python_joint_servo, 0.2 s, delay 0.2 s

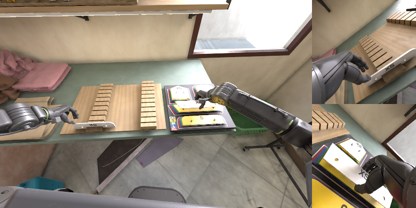R joints 56 51 -69 102 44 -58 47, 564 -192 69, 0 5 -100, 99 17 1, 45, tips 13 10 104, 18 68 105, 3 68 105, -10 68 102, -23 64 92. L joints 32 103 -63 124 -128 27 -120, 398 407 96, 2 -15 -99, -99 -13 0, 14, tips 12 -26 105, 20 -53 105, 6 -53 105, -8 -34 55, -18 -33 50. Torso joints 717. Base. Head 4 51. Camera 129 7 582, 63 5 -78, 8 -100 0
right.servo_j([0.975, 0.884, -1.210, 1.788, 0.764, -1.008, 0.818])
right.gripper.move(0.045)
right.move_thumb(0.013, 0.010, 0.104)
right.move_index(0.018, 0.068, 0.105)
right.move_middle(0.003, 0.068, 0.105)
right.move_ring(-0.010, 0.068, 0.102)
right.move_little(-0.023, 0.064, 0.092)
left.servo_j([0.566, 1.796, -1.094, 2.160, -2.242, 0.469, -2.096])
left.gripper.move(0.014)
left.move_thumb(0.012, -0.026, 0.105)
left.move_index(0.020, -0.053, 0.105)
left.move_middle(0.006, -0.053, 0.105)
left.move_ring(-0.008, -0.034, 0.055)
left.move_little(-0.018, -0.033, 0.050)
torso.move(0.717)
base.move(0.000, 0.000, 0.000)
head.move(0.076, 0.890)

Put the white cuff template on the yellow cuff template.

right.servo_j([0.970, 0.881, -1.214, 1.779, 0.765, -1.005, 0.814])
right.gripper.move(0.030)
right.move_thumb(0.013, 0.025, 0.102)
right.move_index(0.018, 0.062, 0.104)
right.move_middle(0.003, 0.062, 0.104)
right.move_ring(-0.011, 0.066, 0.102)
left.servo_j([0.565, 1.780, -1.111, 2.147, -2.275, 0.461, -2.077])
left.move_thumb(0.013, -0.025, 0.105)
left.move_index(0.020, -0.052, 0.105)
left.move_middle(0.006, -0.054, 0.105)
left.move_little(-0.017, -0.033, 0.050)
head.move(0.078, 0.890)
